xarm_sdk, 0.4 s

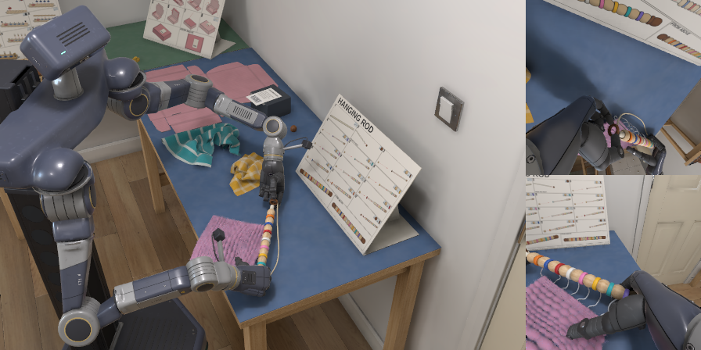R 486 -93 788, 1 59 -81, 100 3 4, 31, tips 60 -13 115, 21 32 98, 5 34 75, -10 37 59, -15 24 69. L 501 133 854, -5 -99 -11, -7 -10 99, 10, tips 18 -29 107, 18 -63 108, 6 -45 64, -10 -42 57, -22 -41 52. Base. Camera 642 -1079 1953, -11 77 -63, 99 12 -2
right.set_servo_cartesian([485.5, -93.0, 788.4, 177.2, -35.8, 93.6])
right.set_gripper_position(277)
right.move_thumb(59.8, -13.0, 115.2)
right.move_index(21.4, 32.1, 98.0)
right.move_middle(5.3, 34.4, 74.8)
right.move_ring(-10.3, 37.0, 59.3)
right.move_little(-15.0, 23.9, 69.0)
left.set_servo_cartesian([500.6, 133.2, 854.0, 96.1, -3.9, -3.1])
left.set_gripper_position(87)
left.move_thumb(17.7, -29.0, 106.5)
left.move_index(17.9, -62.9, 108.1)
left.move_middle(6.1, -44.6, 64.0)
left.move_ring(-10.3, -42.4, 57.1)
left.move_little(-21.7, -41.4, 51.8)
base.move(0.0, 0.0, 0.0)

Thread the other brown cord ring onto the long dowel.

right.set_servo_cartesian([485.7, -93.1, 788.7, 177.1, -35.9, 93.8])
right.set_gripper_position(273)
right.move_thumb(59.6, -13.1, 115.9)
right.move_index(21.0, 31.7, 98.3)
right.move_middle(5.3, 34.3, 74.9)
right.move_ring(-10.8, 40.6, 57.1)
right.move_little(-12.5, 24.2, 68.0)
left.set_servo_cartesian([499.7, 133.2, 854.4, 95.6, -2.9, -2.1])
left.set_gripper_position(0)
left.move_thumb(17.5, -30.7, 104.9)
left.move_index(18.7, -57.9, 105.9)
left.move_middle(6.1, -44.2, 64.2)
left.move_ring(-10.5, -42.6, 57.0)
left.move_little(-21.3, -41.0, 52.0)
base.move(0.2, 0.1, 0.0)
